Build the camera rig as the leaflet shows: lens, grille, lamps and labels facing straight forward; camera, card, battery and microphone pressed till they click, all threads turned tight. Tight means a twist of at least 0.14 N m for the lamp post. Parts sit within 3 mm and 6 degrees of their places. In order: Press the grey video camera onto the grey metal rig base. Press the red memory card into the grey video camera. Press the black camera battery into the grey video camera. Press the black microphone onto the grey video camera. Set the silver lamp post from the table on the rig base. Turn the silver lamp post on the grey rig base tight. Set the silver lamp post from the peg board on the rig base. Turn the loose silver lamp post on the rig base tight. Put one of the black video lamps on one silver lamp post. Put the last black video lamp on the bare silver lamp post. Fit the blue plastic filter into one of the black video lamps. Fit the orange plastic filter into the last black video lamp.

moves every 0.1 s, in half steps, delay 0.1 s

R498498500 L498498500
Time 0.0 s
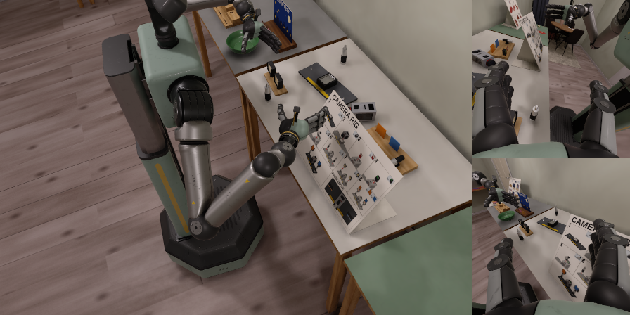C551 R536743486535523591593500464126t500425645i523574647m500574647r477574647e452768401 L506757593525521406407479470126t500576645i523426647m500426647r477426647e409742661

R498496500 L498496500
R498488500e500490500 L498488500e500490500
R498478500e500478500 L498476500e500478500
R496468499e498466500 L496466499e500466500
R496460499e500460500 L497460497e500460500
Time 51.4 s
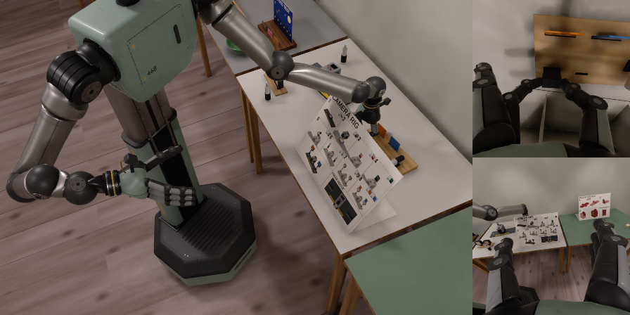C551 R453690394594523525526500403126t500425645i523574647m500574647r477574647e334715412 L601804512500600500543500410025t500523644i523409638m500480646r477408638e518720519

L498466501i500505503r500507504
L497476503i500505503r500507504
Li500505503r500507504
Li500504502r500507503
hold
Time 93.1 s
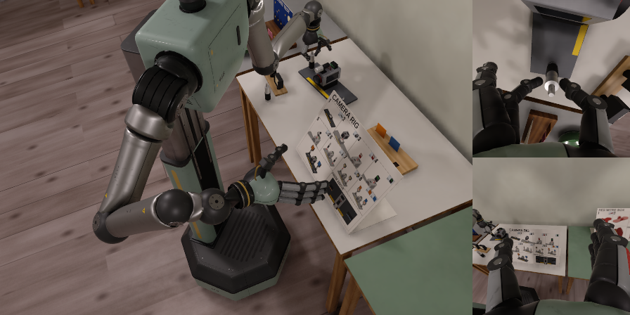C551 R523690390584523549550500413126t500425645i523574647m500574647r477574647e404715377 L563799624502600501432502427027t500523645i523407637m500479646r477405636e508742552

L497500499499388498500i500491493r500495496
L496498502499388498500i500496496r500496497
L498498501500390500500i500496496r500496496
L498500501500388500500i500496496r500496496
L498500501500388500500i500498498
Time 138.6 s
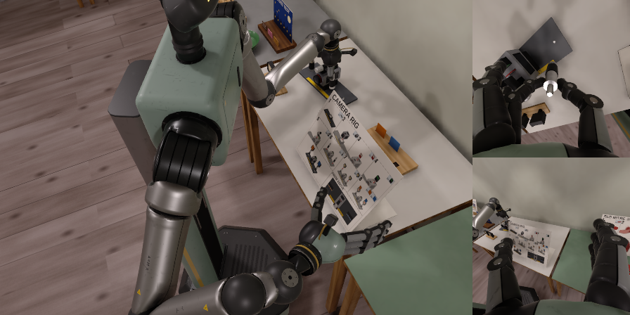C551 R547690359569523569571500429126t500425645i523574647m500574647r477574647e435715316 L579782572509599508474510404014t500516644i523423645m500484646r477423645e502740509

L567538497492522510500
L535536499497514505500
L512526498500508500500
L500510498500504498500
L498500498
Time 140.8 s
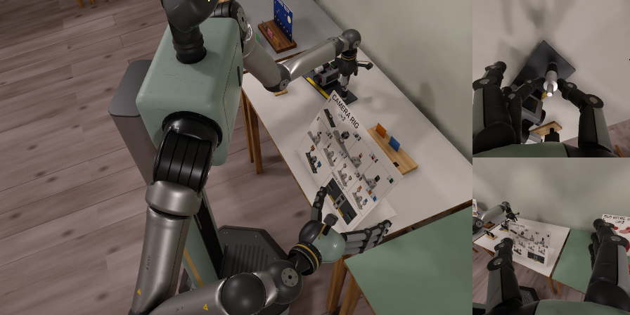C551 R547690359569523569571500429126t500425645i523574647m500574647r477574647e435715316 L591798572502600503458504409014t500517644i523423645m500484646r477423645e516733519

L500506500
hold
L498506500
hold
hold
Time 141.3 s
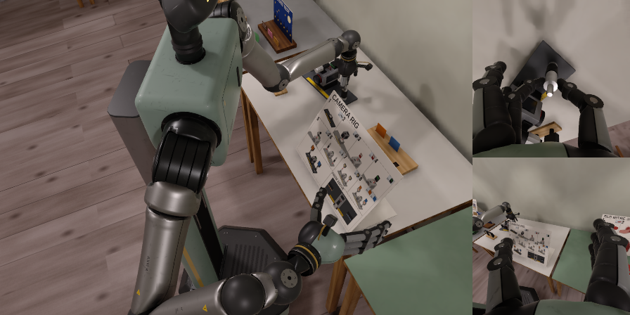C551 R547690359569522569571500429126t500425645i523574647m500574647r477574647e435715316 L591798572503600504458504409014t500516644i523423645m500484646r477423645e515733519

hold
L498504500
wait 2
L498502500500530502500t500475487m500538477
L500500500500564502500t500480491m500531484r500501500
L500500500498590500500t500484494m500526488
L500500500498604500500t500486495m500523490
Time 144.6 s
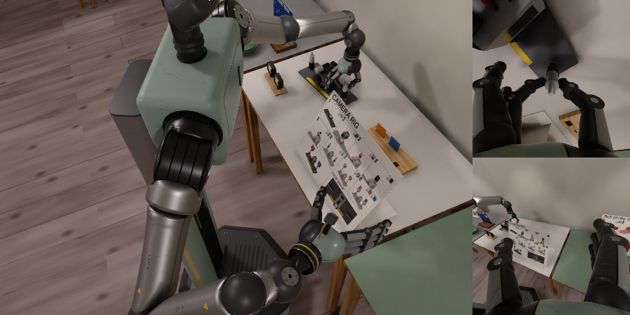C551 R547690360569523569571500429126t500425645i523574647m500574647r477574647e435715316 L592798572495600501599505484017t500519645i523423645m500485646r477422645e527707548

L498500500500486500500t500501500m500499500
L498500500500484500500
L498500500500482500500t500501500m500499500
L500500500502480500500t500501500
L500498500502478500500t500503500m500497500
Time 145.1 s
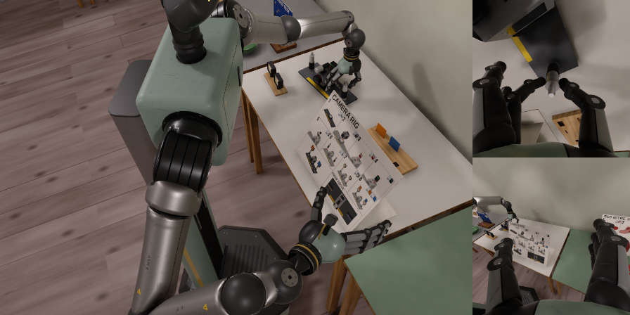C551 R547690360569523569571500429126t500425645i523574647m500574647r477574647e435715316 L592799572495600501600505499020t500521645i523423645m500483646r477422645e528707547

L498498500500468500500t500504500
L498498498500436500500t500503500e500510490
L500498498502406500500t500501500i500489494m500497500r500489494
L498498498502392500500t500499500i500483491r500484491
L498498498500386500500i500483491r500481489
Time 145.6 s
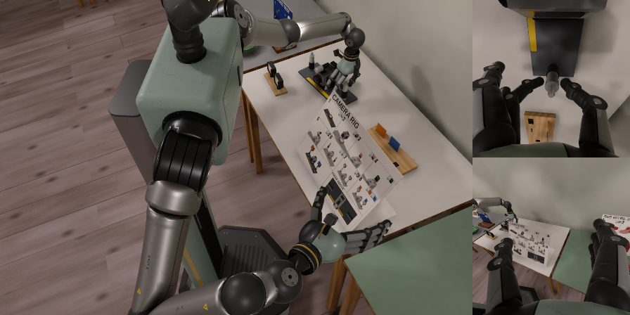C551 R547690360569523569571500429126t500425645i523574647m500574647r477574647e435715316 L592799572495600498579505561027t500524645i523414641m500479646r477414641e527709546

L498498498500386500500i500487491r500485490e491522487
L500498500500388502500i500491493r500490493
L498498498500388502500i500496497r500495495
L498498500502390500500i500497498e481534475
L498498500502388500500i500496496r500497497
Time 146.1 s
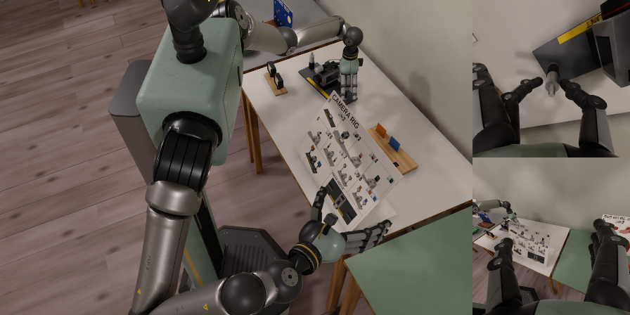C551 R547690360569523569571500429126t500425645i523574647m500574647r477574647e435715316 L592799572499600495485505599027t500523645i523401632m500478646r477401632e523716541

L496498499500386500500r500498498
L498498500502388500500
L498500498502388502500i500497498e485542452
L498498498502388500500
L498498498500388500500i500496496r500495495
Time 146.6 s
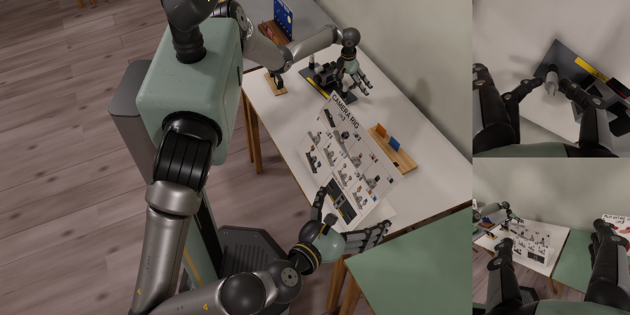C551 R547690360569523569571500429126t500425645i523574647m500574647r477574647e435715316 L592799572503600497406504533027t500523645i523400631m500478646r477403634e519727530

L498496500502390500500i500498498
L498498500502390500500
L498500498502390500500
L498498498502388500500
L498498500502390500500
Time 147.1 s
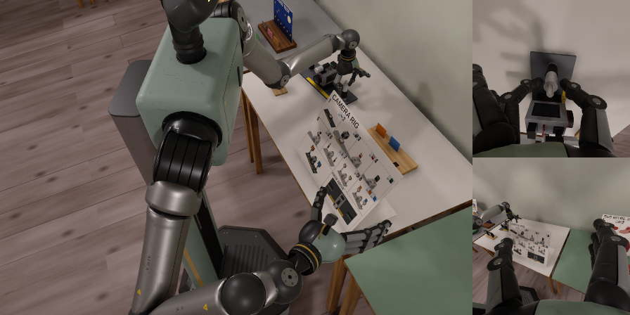C551 R547690360569523569571500429126t500425645i523574647m500574647r477574647e435715316 L591799572503600502425504434027t500523645i523398629m500478646r477402633e516732521

L498500500500396500500
L498498500502436500500
hold
L500498500500498500500
L498500500
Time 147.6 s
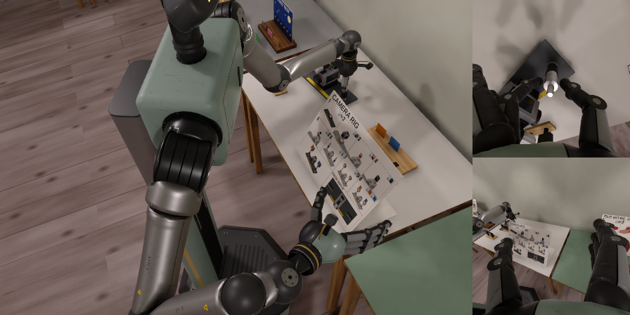C551 R547690359569523569571500429126t500425645i523574647m500574647r477574647e435715316 L591799572502600503466504406027t500523645i523398629m500478646r477402633e516733519

hold
L498498498500502500500t500498500m500501500
L500498500502508500500t500495500m500505500
L500498500502514500500t500495500
L498498500502520500500t500499500m500501500
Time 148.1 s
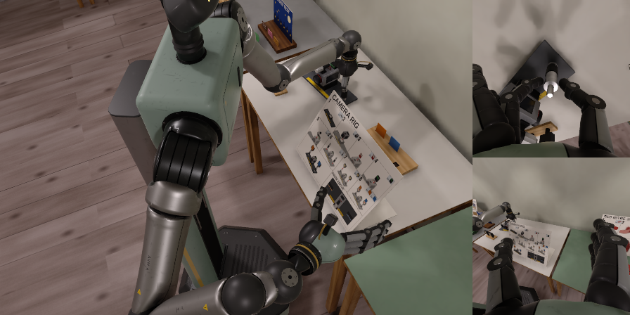C551 R547690359569523569571500429126t500425645i523574647m500574647r477574647e435715316 L592799572502600504463504407022t500521645i523398629m500481647r477402633e516733519

L498498500500532500500t500491497i500502502m500512496r500497497
L498498500500564500500t500484494i500506505m500522490r500500499
L498498500500596500500t500481492m500527487r500503503
L498498500500612500500t500483493i500506505m500525488r500504503
L500498502498616500500i500506505m500524489r500504503
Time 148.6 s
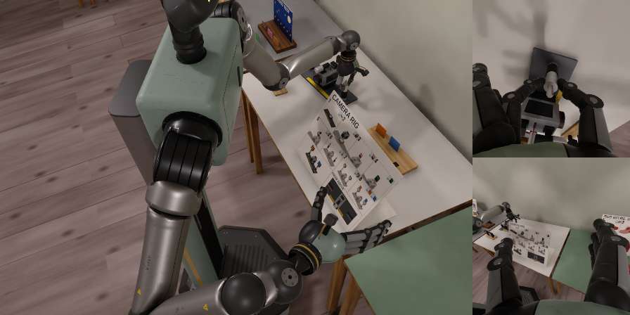C551 R547690360569523569571500429126t500425645i523574647m500574647r477574647e435715316 L592799572504600502411505455015t500517644i523403634m500484646r477406636e515732522

L500498500498614500500t500485494i500507505m500522490r500504503
L500498500500612500500t500486494i500507505m500521491r500505503e517472544
L500498500500614500500t500487495m500520492r500503502
L500498500498614500500i500505503m500519492
L500498498498614500500t500487495r500503502
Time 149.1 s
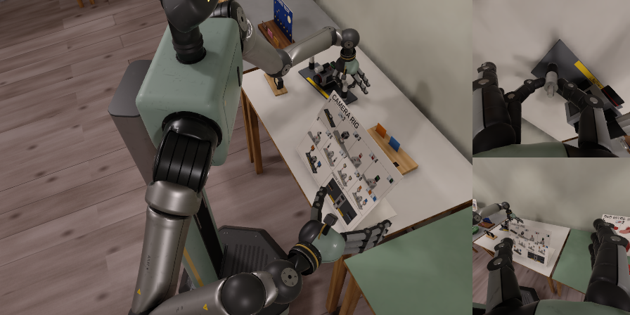C551 R547690360569523569571500429126t500425645i523574647m500574647r477574647e435715316 L592799572503600498419504558016t500518644i523412640m500484646r477411640e519725533

L500498498500614500500m500518493r500503501
L500498498500616502500t500487495i500503502r500502501
L500498498498614502500i500504502m500517493r500502501
L500498498498616500500t500488495i500503501r500504502e521464522
L499498496498616500500r500504502
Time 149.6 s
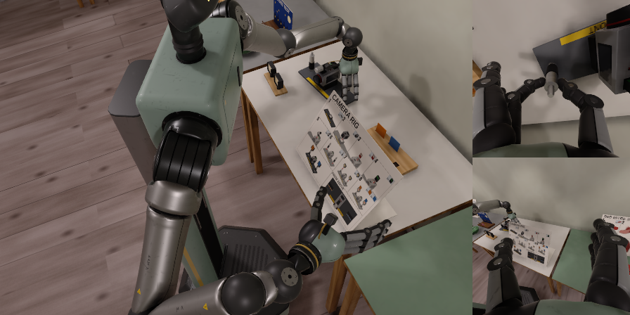C551 R547690360569523569571500429126t500425645i523574647m500574647r477574647e435715316 L592799572498600497514504599016t500518645i523417643m500484646r477415642e524714543

L500498498500614500500i500502501m500516494
L498498498500614500500i500504502m500517493r500503501
L498498498500616500500
L498498498500616500500t500486495m500518493r500503501e505488507
L498498498498614500500m500519492r500503501
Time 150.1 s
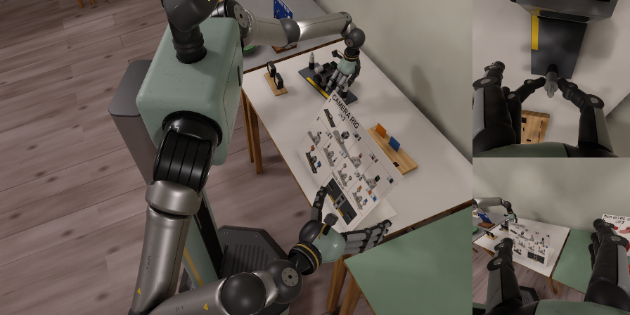C551 R547690360569523569571500429126t500425645i523574647m500574647r477574647e435715316 L592799572495600500594505533016t500518644i523421645m500484646r477420644e527708547

L498498498498608500500
L498498498500566500500
L498498498500524498500
hold
L498498498500500500500
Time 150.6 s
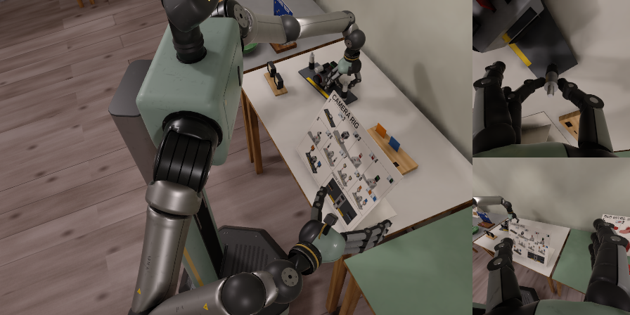C551 R547690360569523569571500429126t500425645i523574647m500574647r477574647e435715316 L592799572496600502598504482016t500518644i523421645m500484646r477422645e527706548

Lt500487495i500501500m500518493
hold
Lt500491497m500513495
L498498498500494500500t500497499i500499500m500505499
L498498498500490500500t500501500m500499500
L498498498500484500500
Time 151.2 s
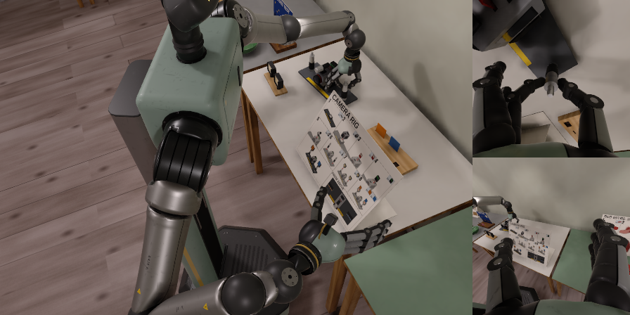C551 R547690360569523569571500429126t500425645i523574647m500574647r477574647e435715316 L592799572495600502599505486018t500519645i523421645m500483646r477422645e527706548

L498500500500472500500t500501500
L498498500502438500500t500501500m500500499e498512492
L498498498502404500500t500503500m500498500
L498498498500386500500m500497500
L498496500500384500500m500498500
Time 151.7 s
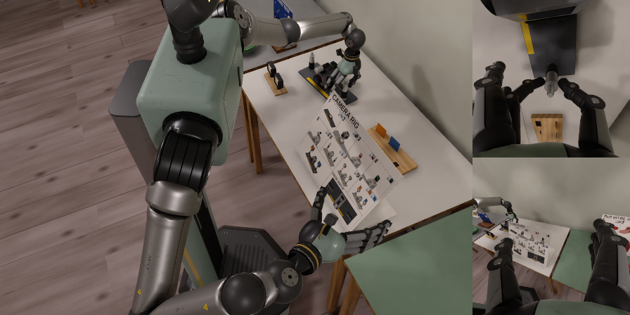C551 R547690360569523569571500429126t500425645i523574647m500574647r477574647e435715316 L592799572495600499587505550023t500522645i523421645m500481646r477422645e527708546

L498498498500382500500i500491495m500498500r500491495e487522486
L498500498502384500500t500501500i500486492r500483491
L498498498502384500500i500486492
L498496500500386500500t500501500i500487491r500487492
L498498498500384498500i500489492m500499500r500490492
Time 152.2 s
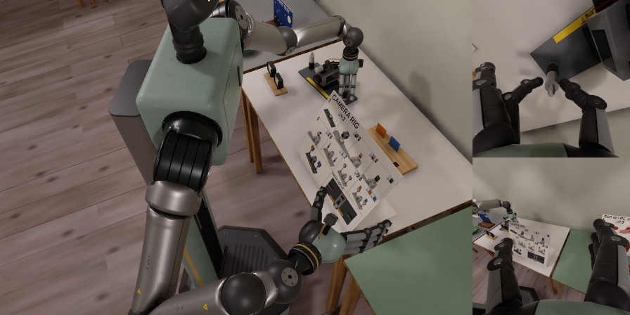C551 R547690360569523569571500429126t500425645i523574647m500574647r477574647e435715316 L592799572498600496505504600026t500523645i523408638m500479646r477407637e524714543

L498498498502384500500i500492493e479542465
L498498500500384500500i500494495
L498498500500386500500r500496496
L498498500502384500500
L498500498502386500500
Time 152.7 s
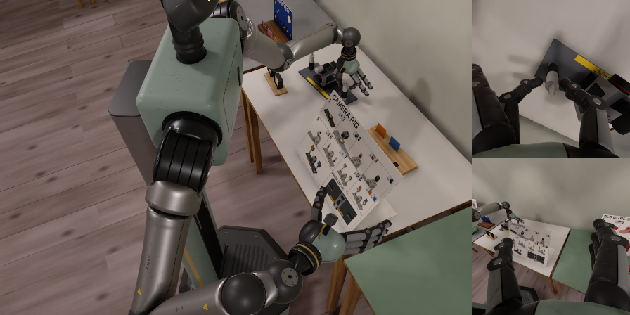C551 R547690360569523569571500429126t500425645i523574647m500574647r477574647e435715316 L592799572503600498409504540027t500523645i523397629m500478646r477401632e519725532

L498500498502384498500
L498498498502386498500
L496498499500386500500
L498498500500384500500
L500498500502386500500
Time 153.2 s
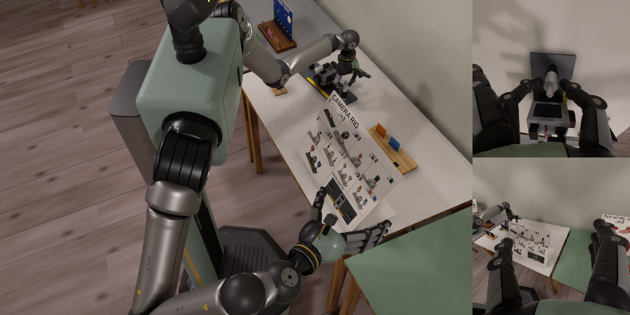C551 R547690359569523569571500429126t500425645i523574647m500574647r477574647e435715316 L591799572504600501416504446027t500523645i523397629m500478646r477401632e516731523

L500498498502392500500
L498498498502434500500
L498498500502478500500
hold
hold
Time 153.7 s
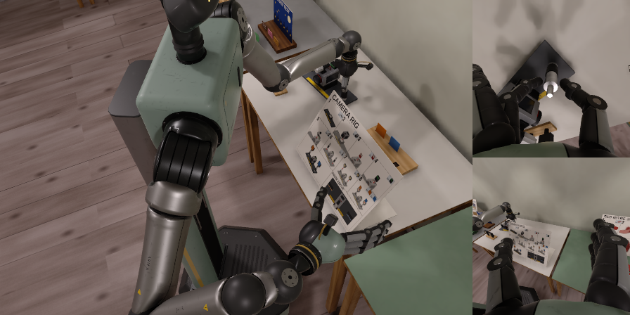C551 R547690359569523569571500429126t500425645i523574647m500574647r477574647e435715316 L592799572502600504465505406027t500523645i523397629m500478646r477401632e515733519

L498498500500508498500t500497500m500502500r500497497
L498498500500514498500t500495500m500504500
L498498500500520500500
L498500500500532500500t500496500m500504500
L498500502500566500500t500496499m500505499
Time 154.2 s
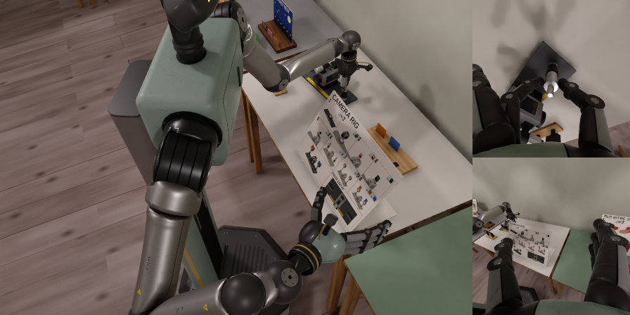C551 R547690359569523569571500429126t500425645i523574647m500574647r477574647e435715316 L592799572503600504450505413020t500520645i523397629m500482646r477402633e515733520

L498498502500598500500t500487495i500503503m500518493r500498499
L498498502500610500500t500479490i500506505m500530484r500502501
L500498502500614500500t500478490i500508506m500530484r500505504
L500496500500614500500t500479491i500506505m500528486r500506505
L500496500500616500500t500481492i500506505m500527487r500507505
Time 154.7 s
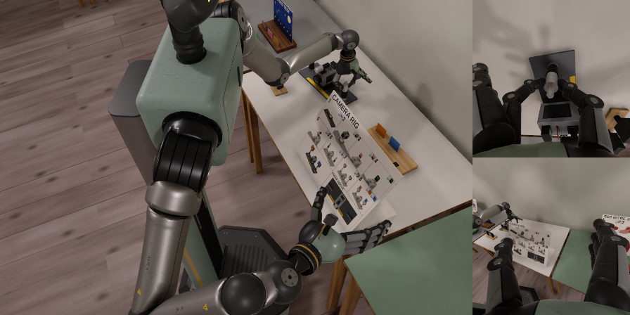C551 R547690360569523569571500429126t500425645i523574647m500574647r477574647e435715316 L592799572504600500400504497015t500517644i523404635m500484645r477405635e517730526

L500496500500616500500i500507505m500526487r500506504
L500496500500616500500m500526488
L500496500498616500500t500482492m500525488r500505503
L500496500498616500500t500482493i500504502m500524489r500506503
L500496498500616500500t500483493i500505503
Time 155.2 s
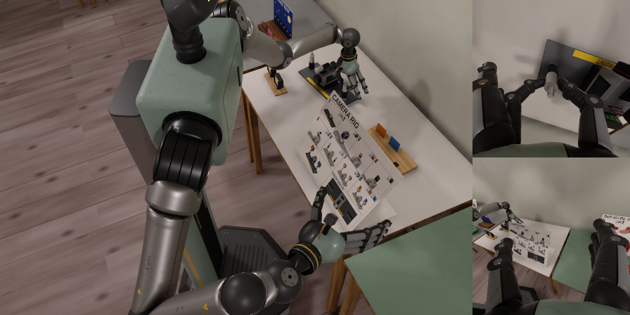C551 R547690360569523569571500429126t500425645i523574647m500574647r477574647e435715316 L592799572501600496452504588015t500518644i523412640m500484645r477414641e521720539

L500496498500612500500i500505503r500505502
L500498498500616500500i500505502m500523490r500505502
L500496498500616500500t500484493i500503501m500522490r500505502
L500496498500616500500i500502501r500504502
L500498498498616500500t500484494i500504502m500521491e514480508
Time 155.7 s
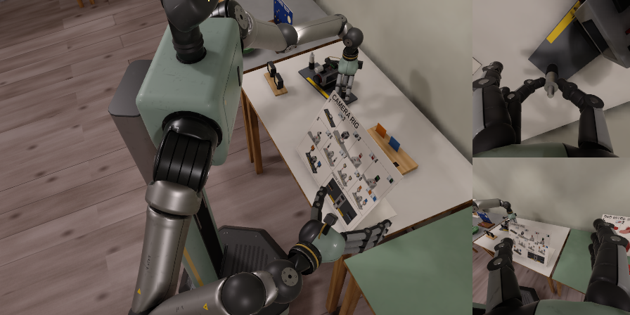C551 R547690360569523569571500429126t500425645i523574647m500574647r477574647e435715316 L592799572497600497545504589015t500518644i523419643m500484645r477421644e525712545

L498498498500618500500
L498496498500618498500
L498498498500618498500
L498498498500608500500t500485494m500520491
L498498498500568500500t500486494m500519492
